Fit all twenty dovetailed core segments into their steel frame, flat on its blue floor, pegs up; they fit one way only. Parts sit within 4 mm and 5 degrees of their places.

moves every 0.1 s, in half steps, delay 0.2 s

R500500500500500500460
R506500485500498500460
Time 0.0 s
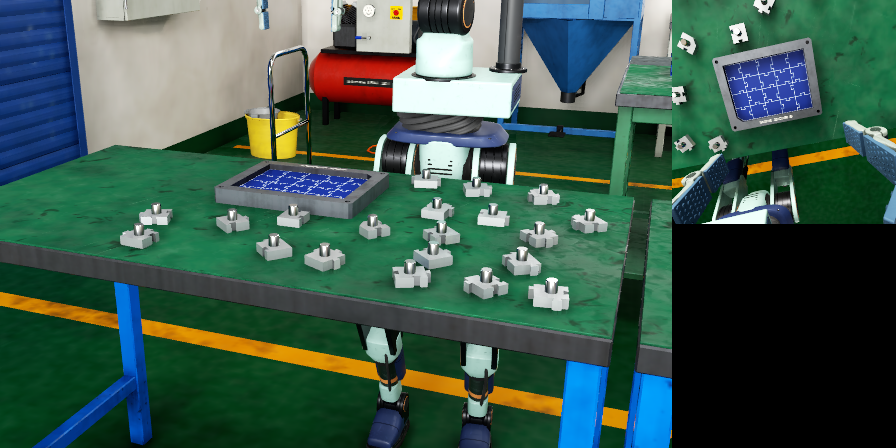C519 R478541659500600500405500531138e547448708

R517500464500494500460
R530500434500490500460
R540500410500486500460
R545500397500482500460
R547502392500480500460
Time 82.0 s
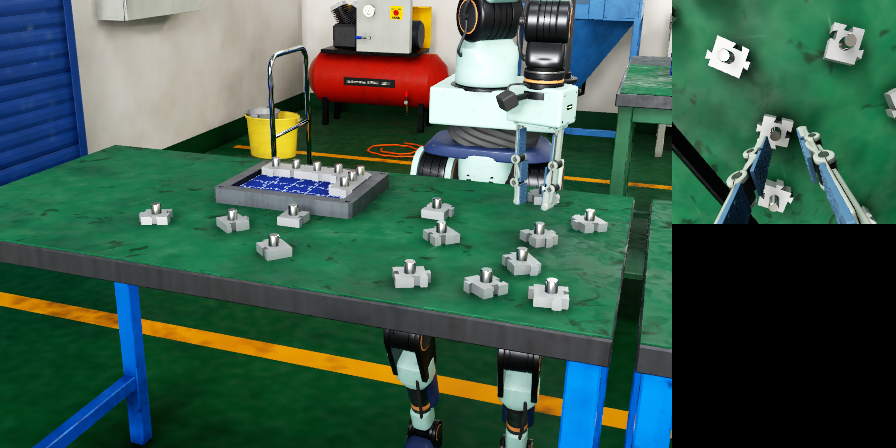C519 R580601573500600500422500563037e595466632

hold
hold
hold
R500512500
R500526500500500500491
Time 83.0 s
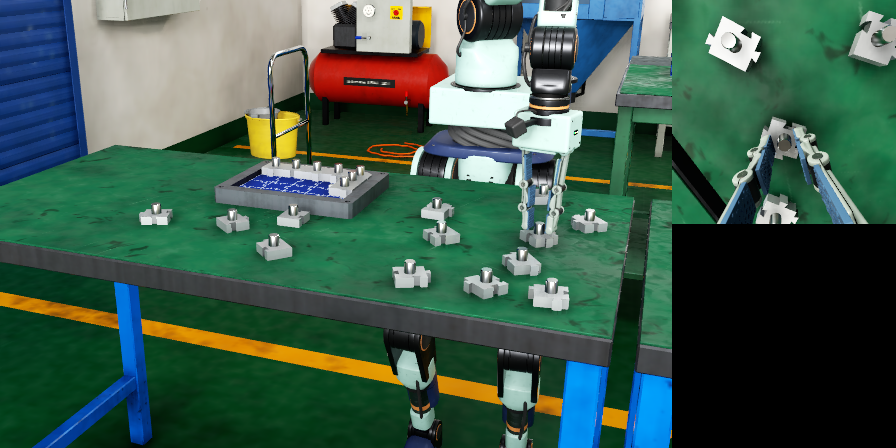C519 R581611571500600500419500559028e595471625

hold
R500504500500500500472
hold
hold
hold
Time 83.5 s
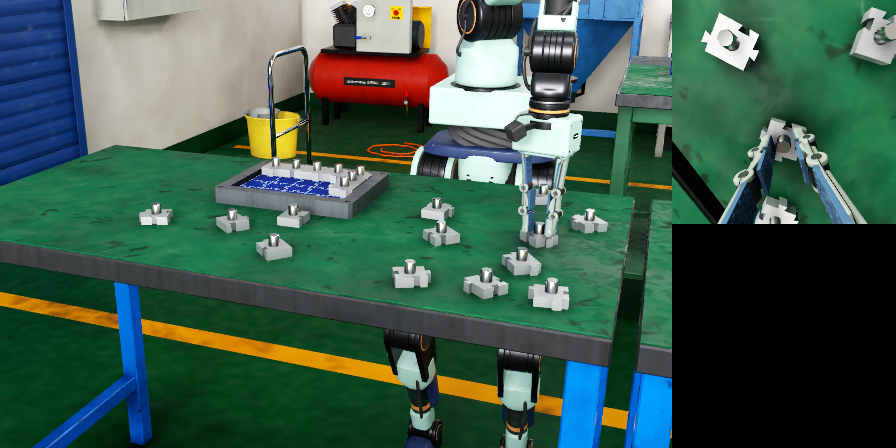C519 R581611572500600500419500559022e596472624

hold
hold
hold
hold
R497476501500504500500
R493450505501510498500
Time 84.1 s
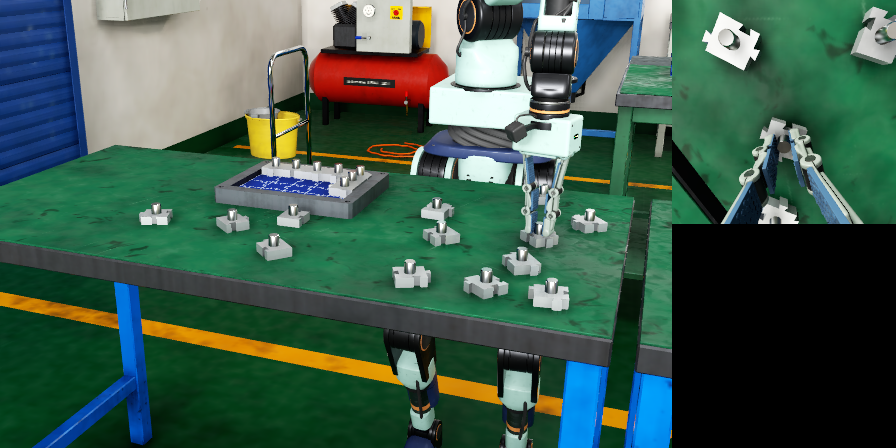C519 R582611571500600500419500559017e596472624

R472426519499528497500
R445420537498548499500
R420442553499558497500
R405472566499564497500
R398490571499568497500
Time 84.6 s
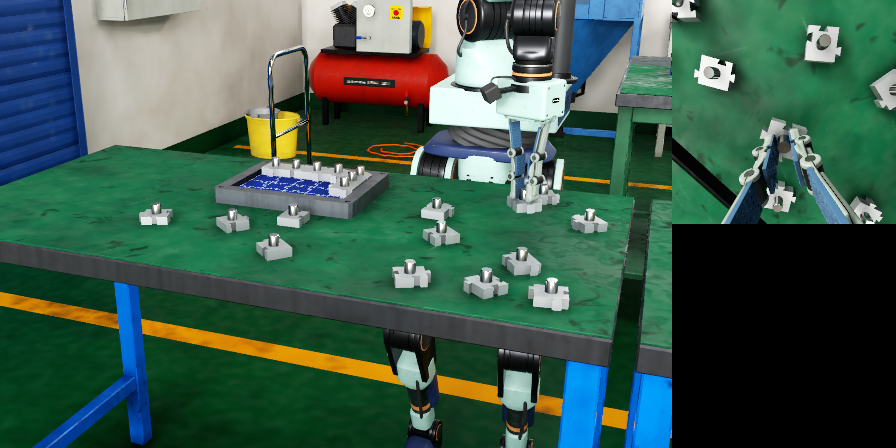C519 R573596577501600498438502578017e593464634

R400496572501570498500e476486517
R402498571500572500500
R406500568497572501500
R407500571497574501500
R406500573500574500500
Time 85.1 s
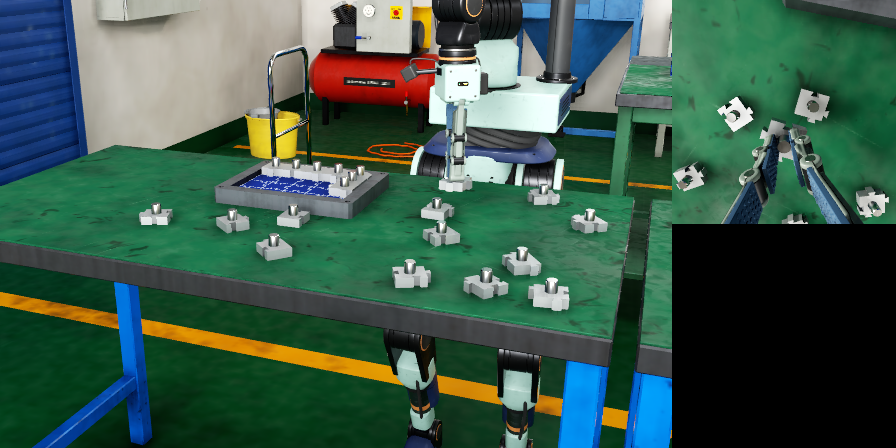C519 R546594596502600496500504600017e584458641

R408498574499572502500
R408500576499572502500
R408500581499570502500
R408500581499570502500
R407498583498568504500e465512482
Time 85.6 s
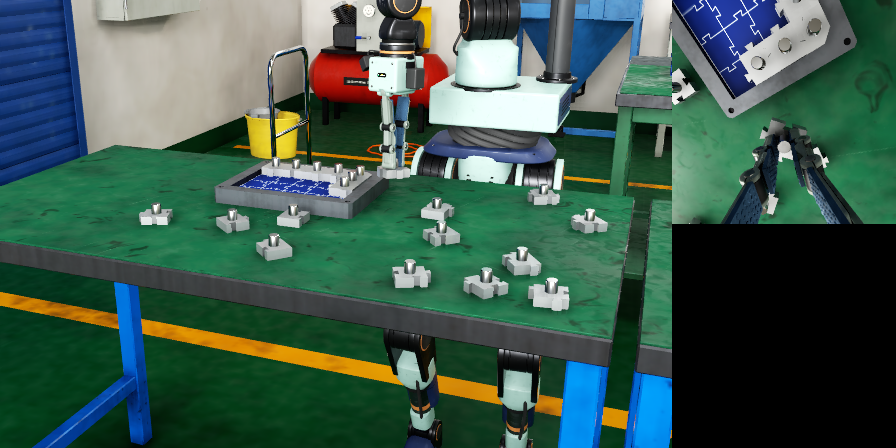C519 R520594617498600494565506576017e575456643

R409500584500562504500
R419506577501554503500
R433514564501544503500
R460524538501526503500
R487530511
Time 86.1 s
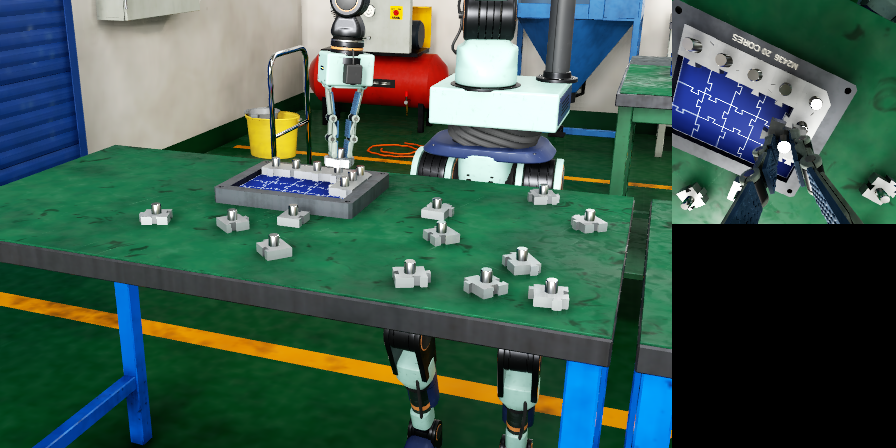C519 R497595639493600495596508527017e562460638

R500522500
R503510499499500502500
R501502498
R501500498
hold
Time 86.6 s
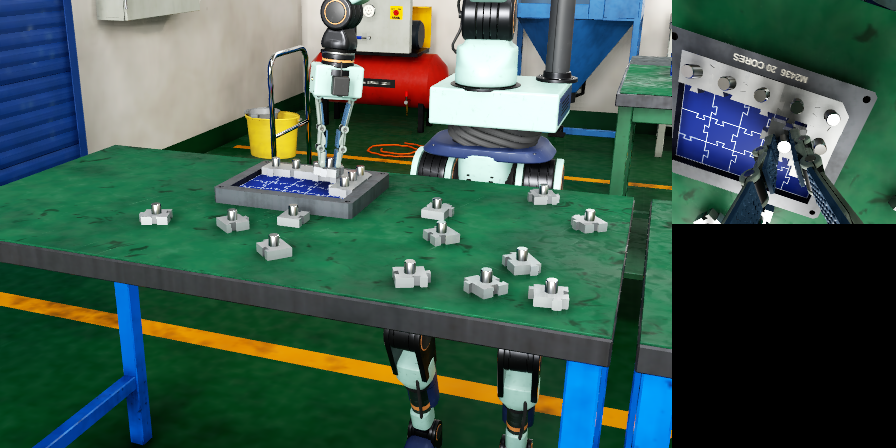C519 R493601642491600496598509519017e555464635

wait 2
R501500503
R503502504
R501504503
R499506502
R504504502
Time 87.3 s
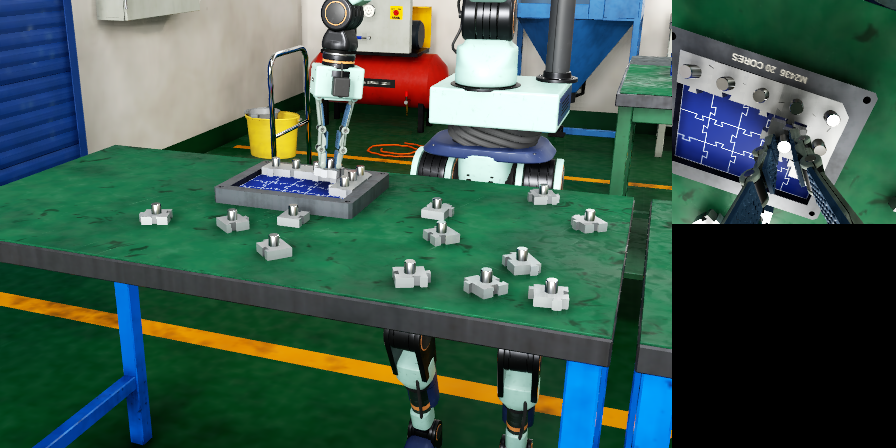C519 R494602642491600496598509519017e554464635

R508502502501500498500
R506504501503500495500
R500508500505500491500
R500510500506500489500
R500510500505500491500
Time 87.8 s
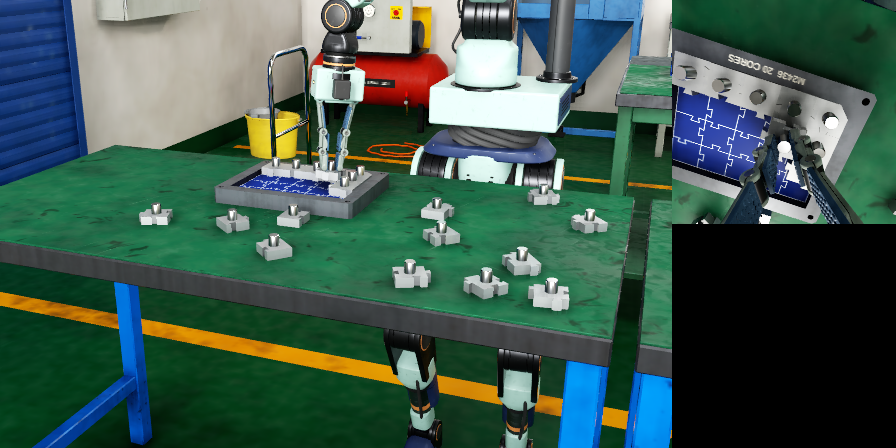C519 R494603643493600496598508519017e554465634

R502510501504500493500
R502510501
R502510501
R504506502
R504504502
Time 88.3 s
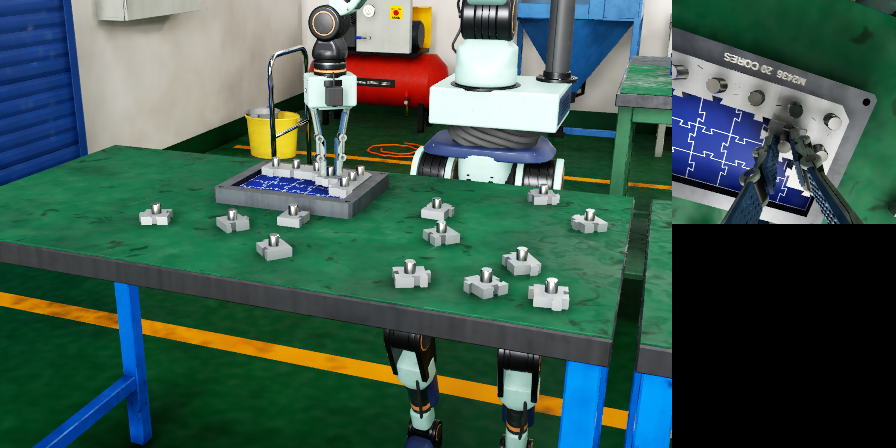C519 R493606642500600500598500519017e550470629

hold
hold
R500498500500500500500
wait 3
R500500500500500500511
hold
hold
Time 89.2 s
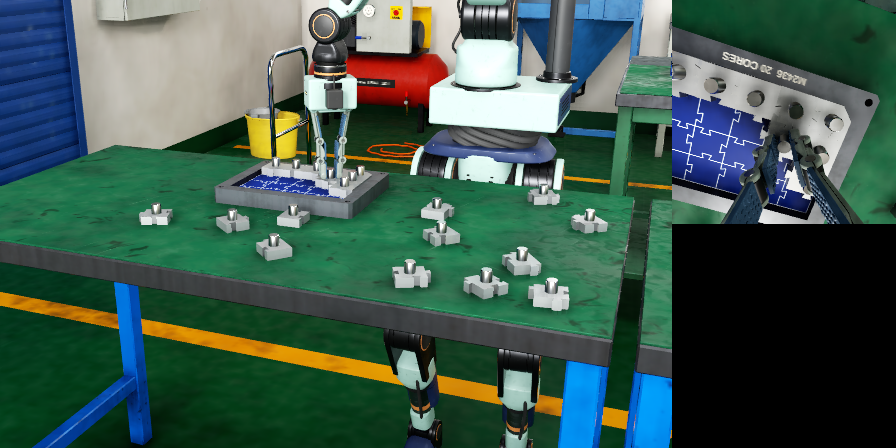C519 R493607642500600500598500519017e550471629

hold
R502494501
R502474501501498498500
R508458489501494498509
R524464449500484500500
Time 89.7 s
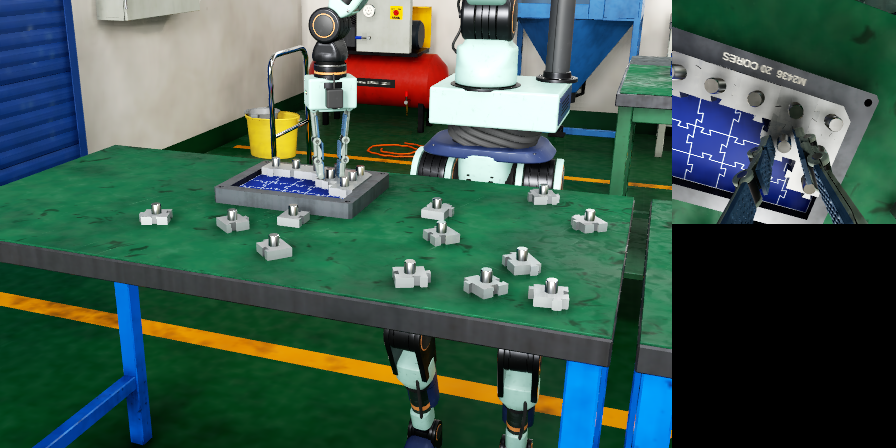C519 R493607642500600500598500519028e550470629

R542476411500472500500
R548490394500466500500
R551498389500462500500
R553500390500458500500
R554500388498458499500
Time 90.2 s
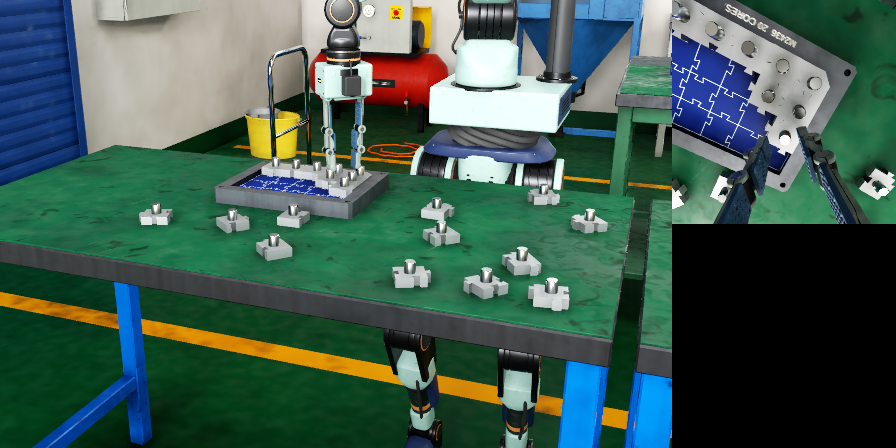C519 R501598626500600500593500538037e563466629

R553500390498456499500
R551500389498454499500
R551500389498454499500e531522475
R551500389498454499500
R554500388498454499500
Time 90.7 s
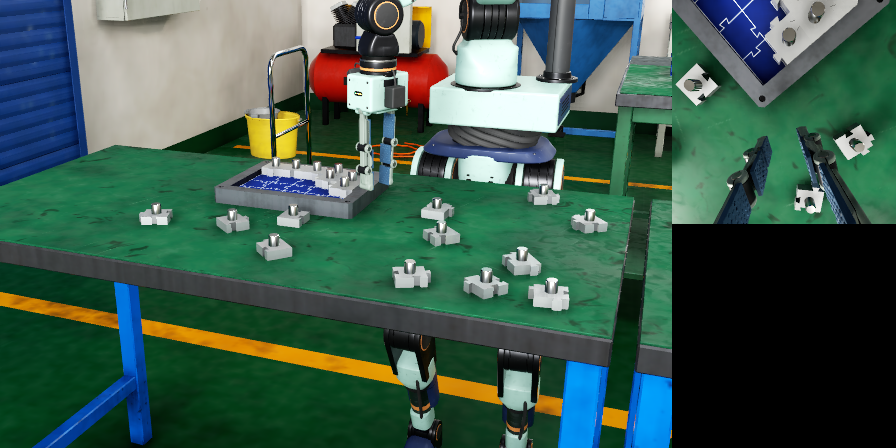C519 R516598595500600501569499572037e574470624

R550500391498454499500
R550500391498454499500
R550500391497454501500
R553500390497456501500
R554500388498458499500
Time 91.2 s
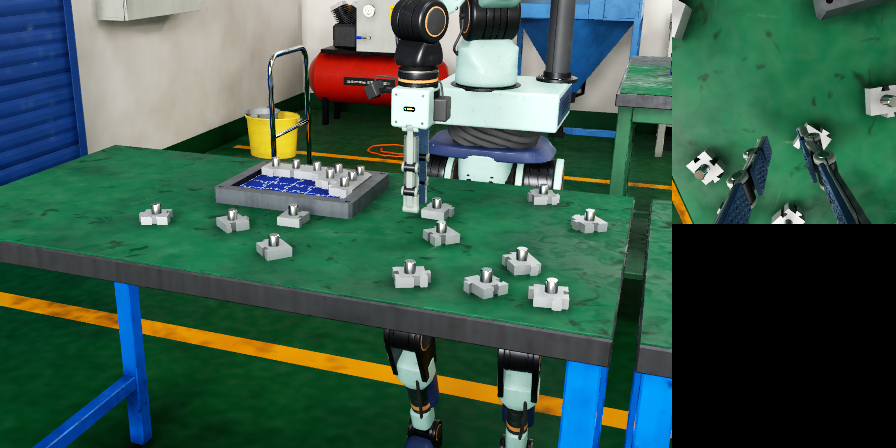C519 R530598565501600501531499595037e580478616

R551500389498458499500
R547502392498462499500
R545506400498466499500
R539514417497472501500
R524526445496482500500
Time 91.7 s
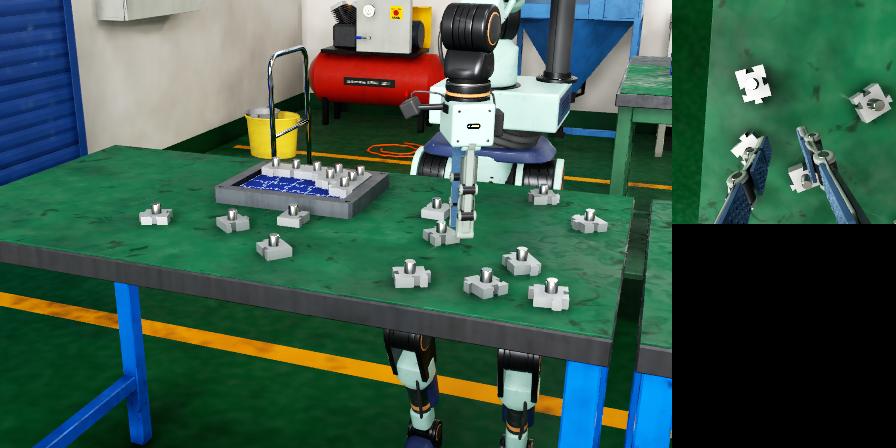C519 R544598534500600501491499600037e580493605

R511530474496490498500
R502518492
R499504497498498499500
hold
hold
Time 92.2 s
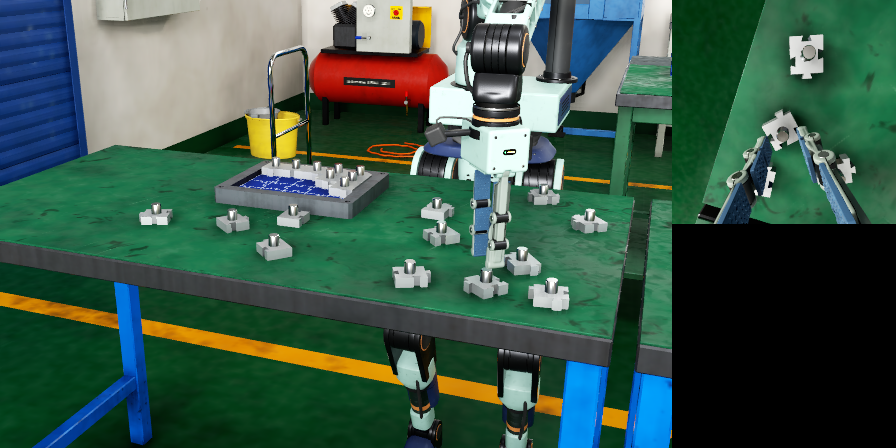C519 R550604521500600501475499597037e578506600

R498512499
R499526497499500502491
R499532497
R501530498
R500524500
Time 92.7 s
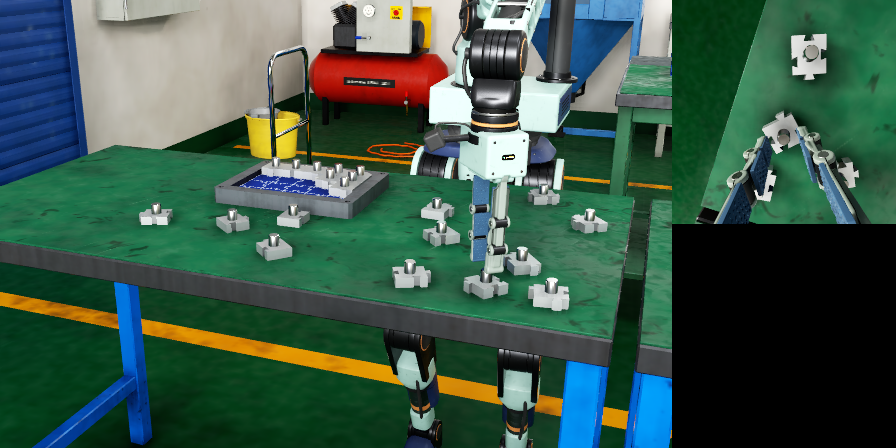C519 R550606521500600500475500597037e578508599

R500516500
hold
hold
R500504500500502500472
hold
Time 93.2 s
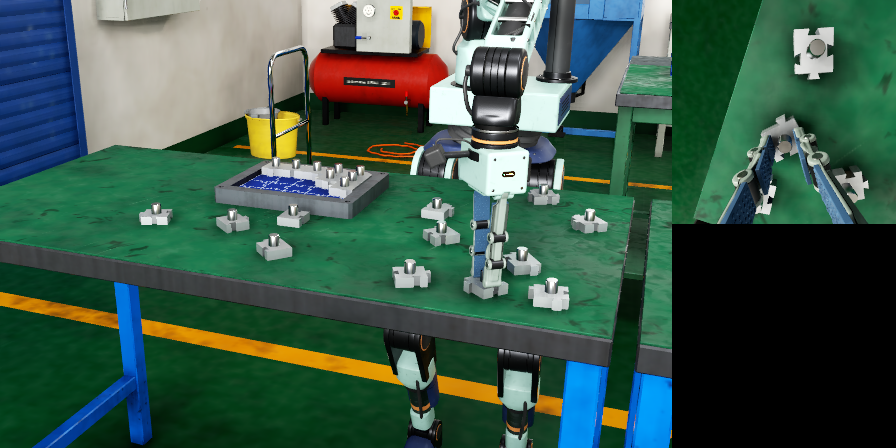C519 R550611521500600500475500597028e577510598

hold
hold
hold
hold
hold
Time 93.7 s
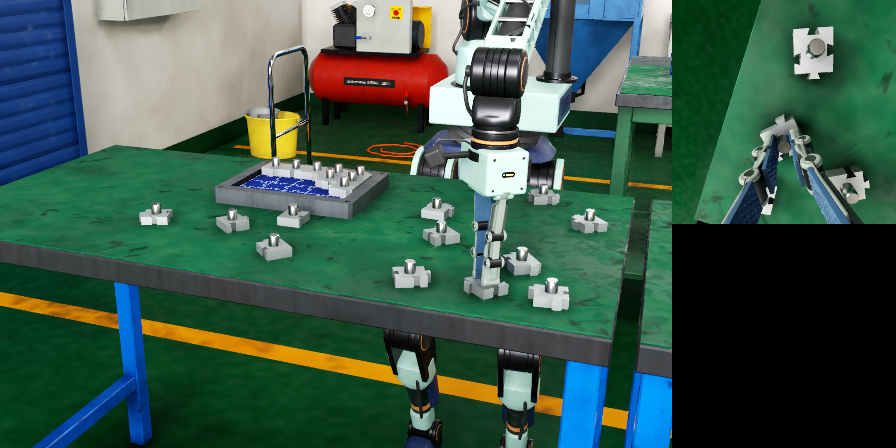C519 R550612521500600500475500597017e578511598

hold
R499478502500498500500
R496452507500496500500e508468511
R484424530500492500500e512436524
R470418559502488501500
R454436584501486503500
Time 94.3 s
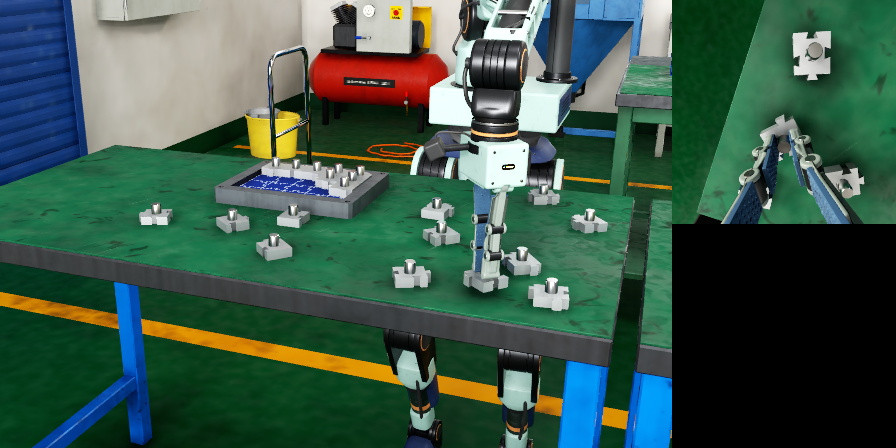C519 R550607521500600500474500597017e578507599

R445464602503486504500
R441486609504484502500
R441496609504482502500
R440498611503482504500
R443498610503482504500
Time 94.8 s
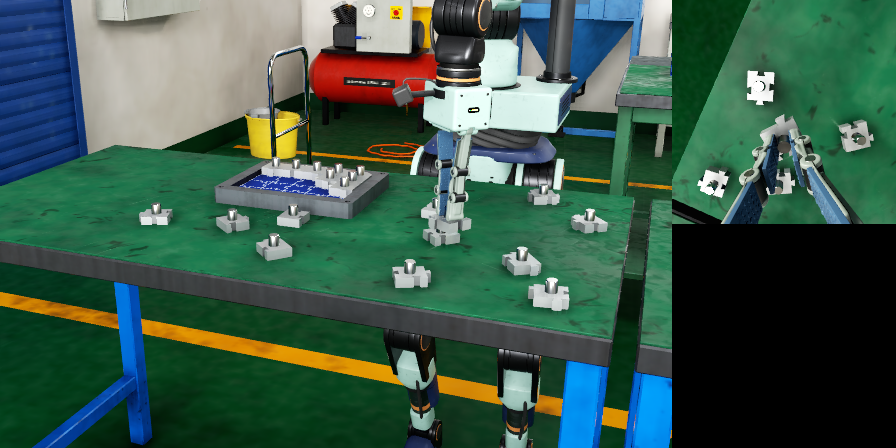C519 R537594544498600499461500592017e578483612

R440498611504480505500
R441498609503480504500
R442498607503482504500e473464543
R441498609503482504500e472468542
R440500611503480504500e466470543
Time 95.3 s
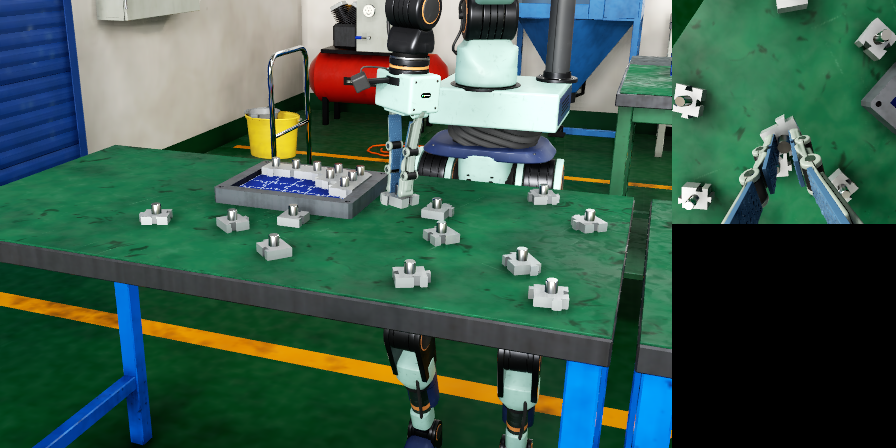C519 R523594572495600500447497584017e571469625

R440500611503480504500
R441498609501482503500
R441498609501482503500
R440498611503482504500
R441498609502484505500
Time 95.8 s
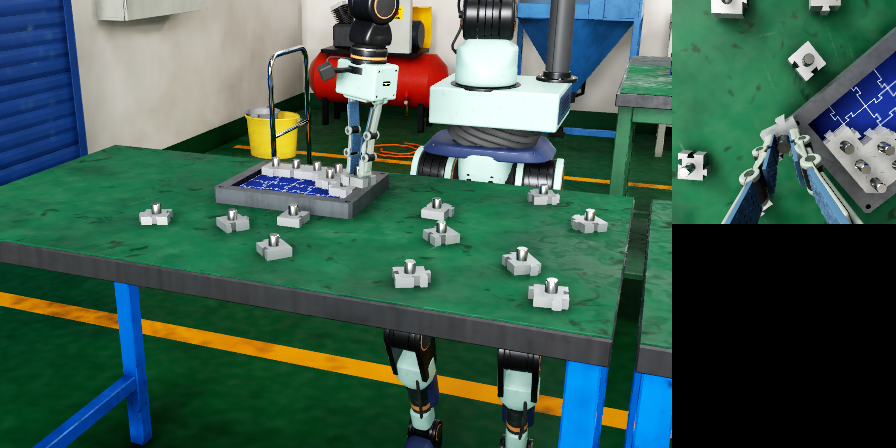C519 R505594605492600499431495572017e561460638

R441498609500484504500
R444500608501484503500
R447506601502486501500
R455514582501490503500
R473524547501494503500
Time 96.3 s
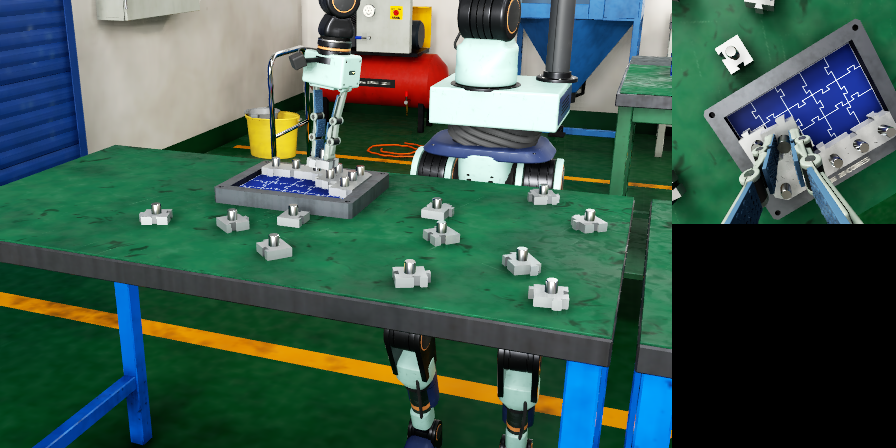C519 R489594635489599497420493560017e549456652

R492530516
R500522500
R501510498
hold
hold
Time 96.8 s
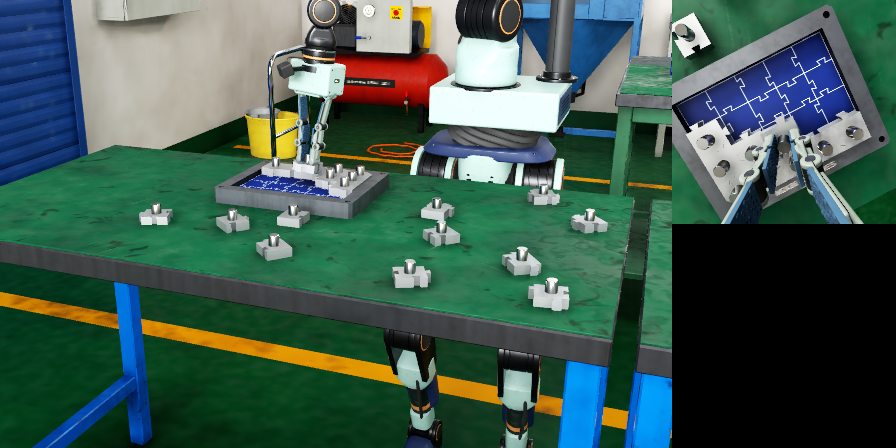C519 R482601646488599497417492555017e540459656

R500500500
hold
hold
R501500498
R502504496
R502506496
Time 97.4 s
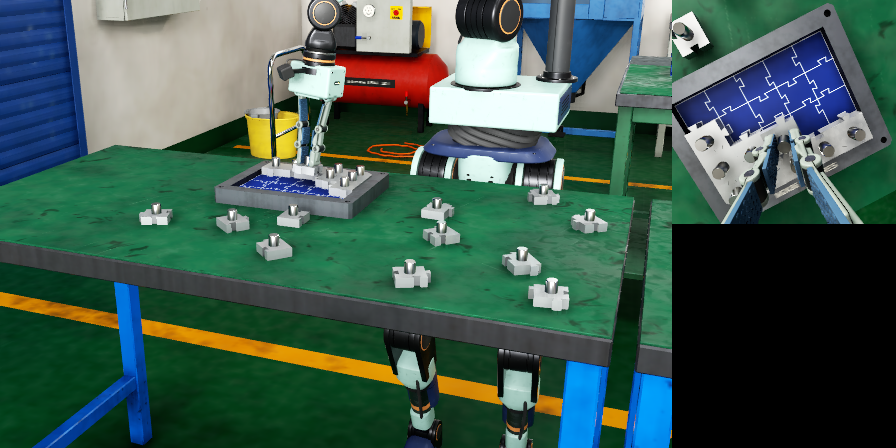C519 R483601647488599497417492556017e540459655

R503506499
R505502503
R509502505501500498500
R505506503504500493500
R500508500504500488500
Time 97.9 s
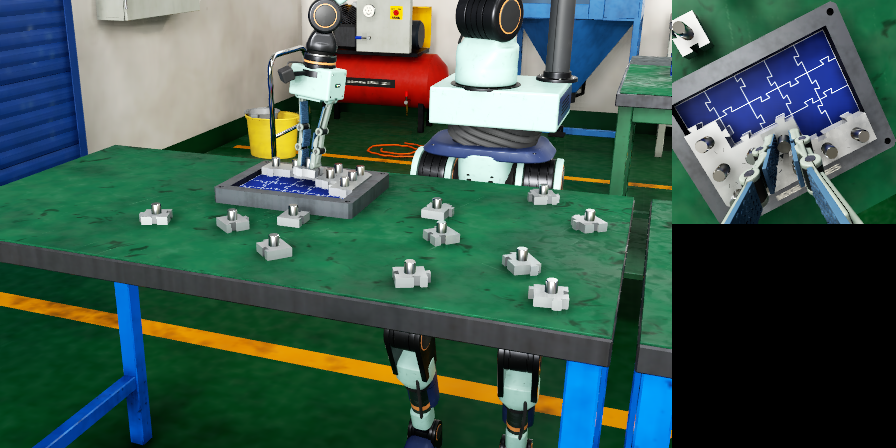C519 R483602646488599497417492556017e539459655

R500510500503500486500
R500510500502500488500
R500510500503500490500
R502512501502500492500
R502510501
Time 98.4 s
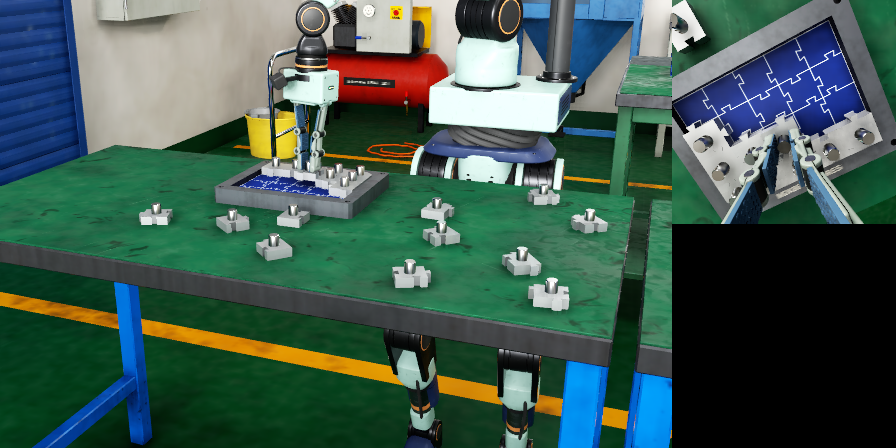C519 R482604646497600499417498555017e535463652

R504508500
R504506500
hold
R504504500
hold
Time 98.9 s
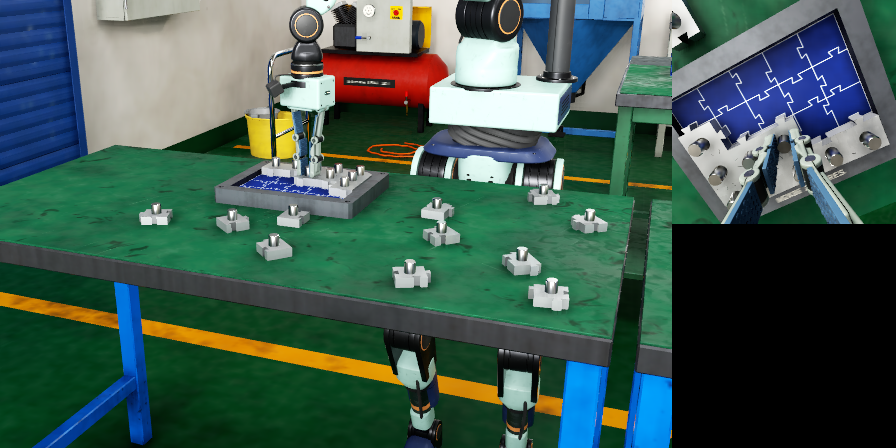C519 R482607646500600500417500555017e532465651

hold
R500498500500500500500
hold
hold
hold
R500500500500500500511
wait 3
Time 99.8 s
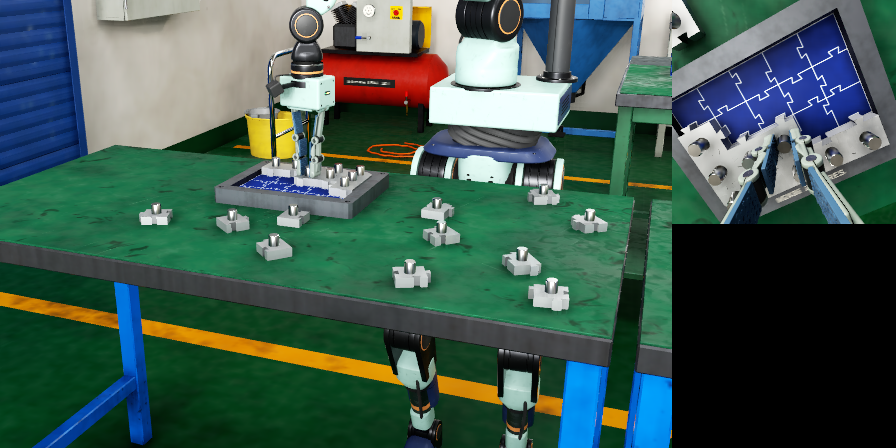C519 R482607646500600500417500555023e532465651

R500496500
R503476499501500498500
R509460491501500498509
R531462458
R552474421
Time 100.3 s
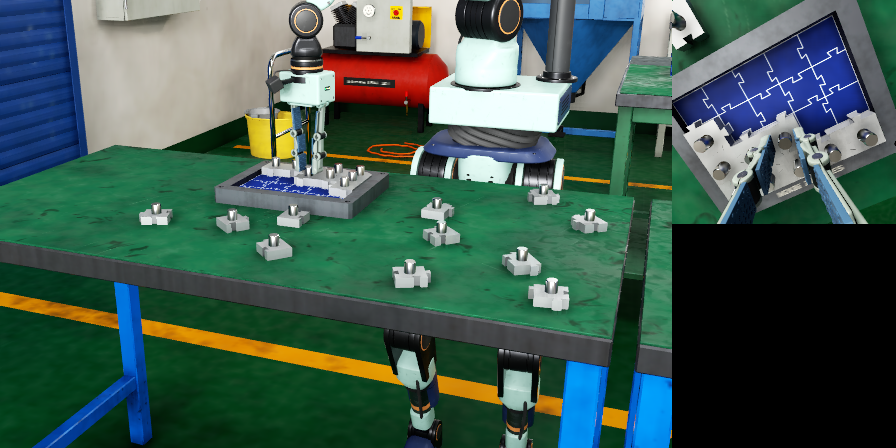C519 R483603646501600500417500555028e534464652

R564488403
R566496399500498500500
R567500397
R567500397
R567500397
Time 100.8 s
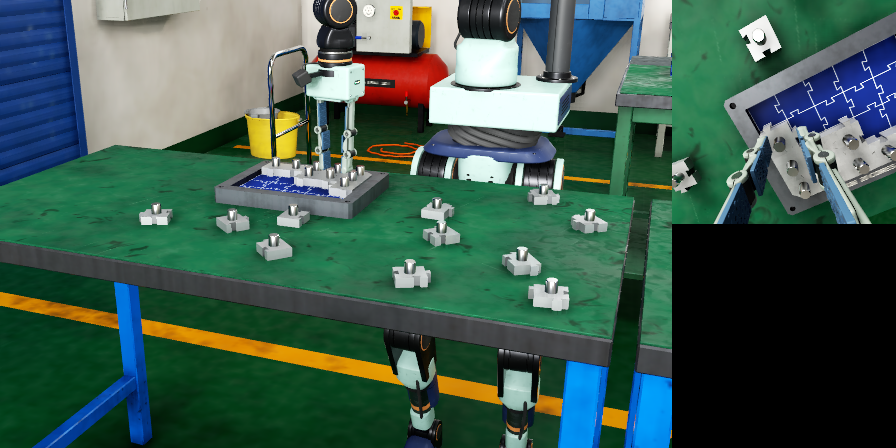C519 R498598623500600501416500555037e547460646

R569500398
R567500397498498499500
R567500397
R568500396e542520459
R569500398e543524457
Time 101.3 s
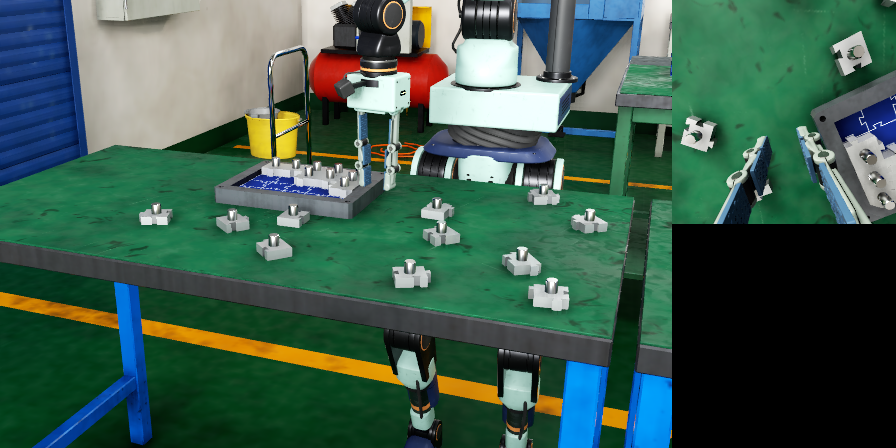C519 R516599595500600501416500554037e558463636

R569500398
R567500397497498501500
R567500397
R567498397
R566500399498498499500
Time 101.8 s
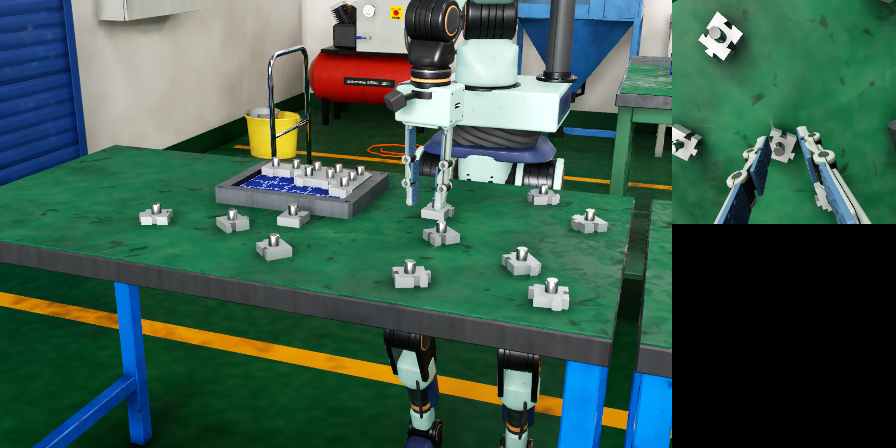C519 R535598566500600501415499553037e569470624

R569500398
R568500400
R567500397
R567500397
R566502399
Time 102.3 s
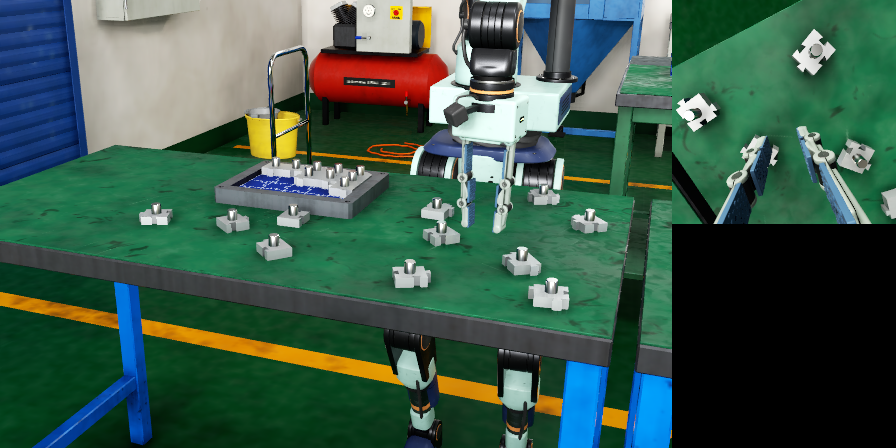C519 R554598538500600501415499553037e578483612

R561506403496498498500
R552514417
R532524447
R516530474
R506518489
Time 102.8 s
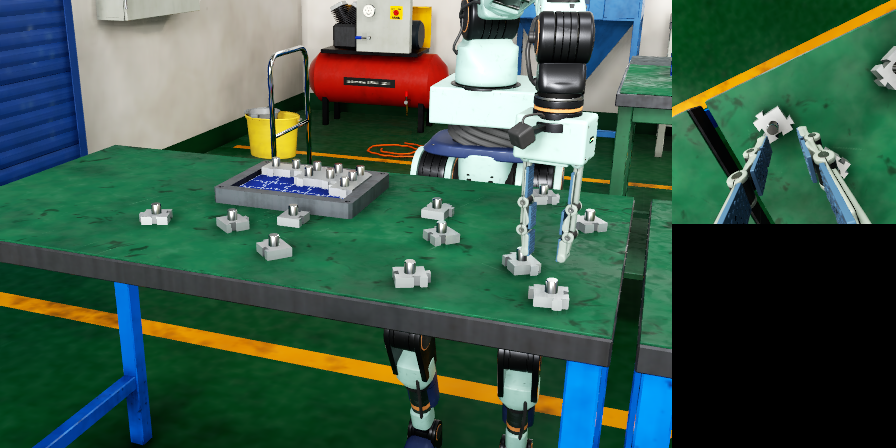C519 R570600514500600501415500552037e580508599

hold
hold
R498500499
R498504499
R499514497
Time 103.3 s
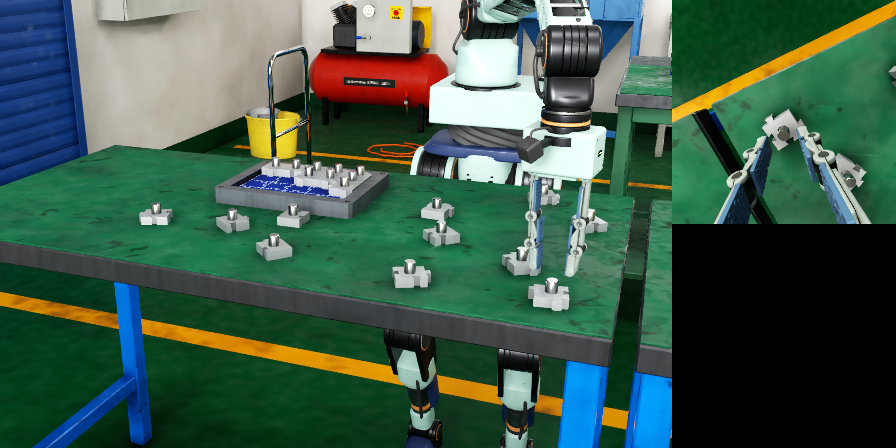C519 R571604512501600500415501552037e580515597

R497524496499500502491
R497532496
R501530498
R501522498
R500512500
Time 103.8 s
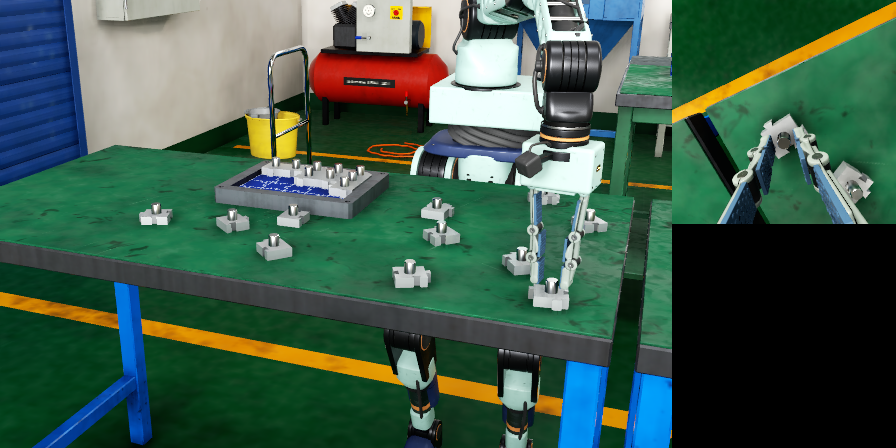C519 R571609511500600500415500552028e580518596

R500506500
hold
hold
R500504500501500498472
hold
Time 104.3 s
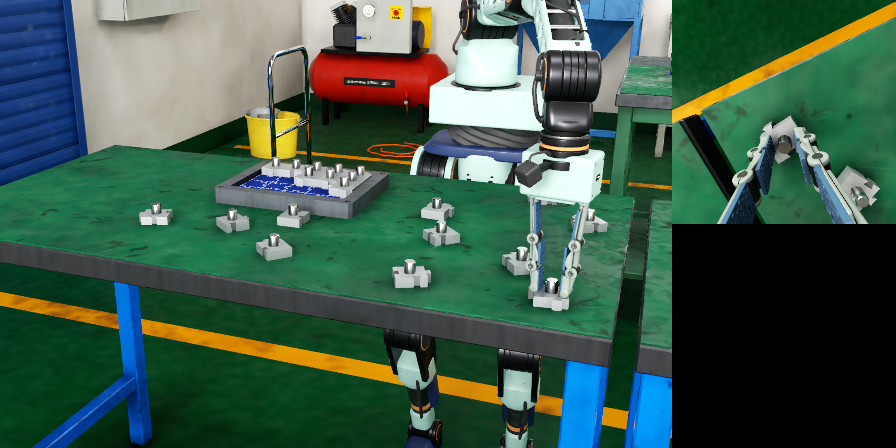C519 R571611511500600499415500552028e580520596

R500504500500500500500
hold
R500502500
hold
hold
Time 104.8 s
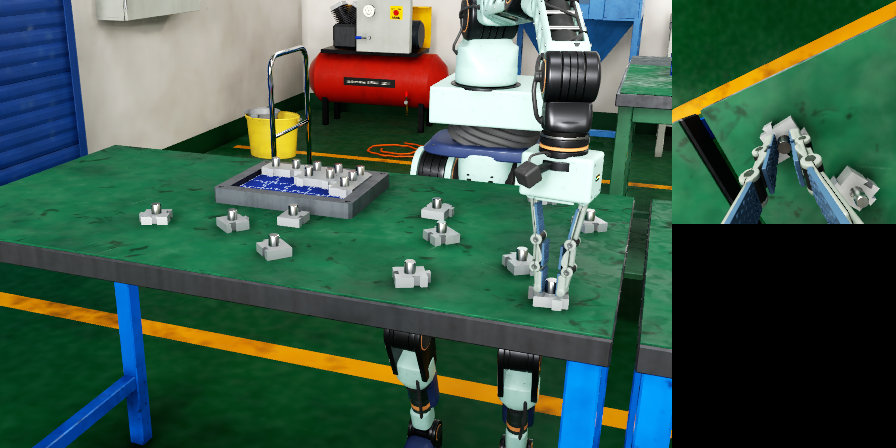C519 R571612511500600500414500552017e580520596

hold
R500484500
R499464502
R500438509
R501426519
R501434528
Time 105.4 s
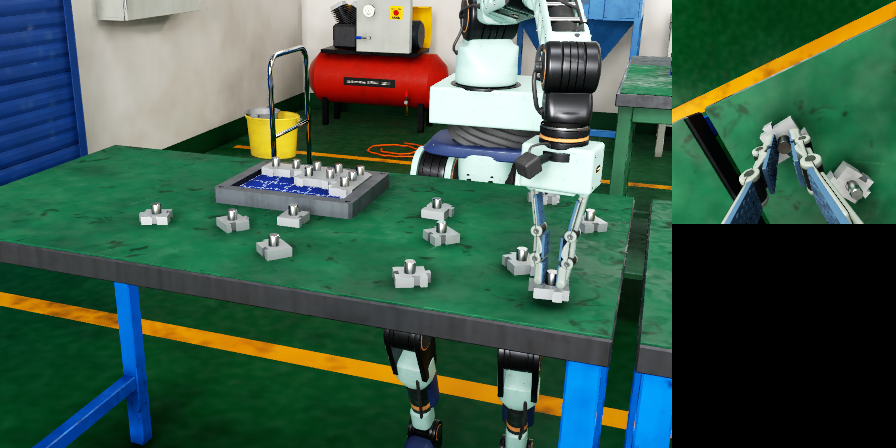C519 R571607511500600500415500552017e580518596

R502454530e518442521
R501476521
hold
hold
hold
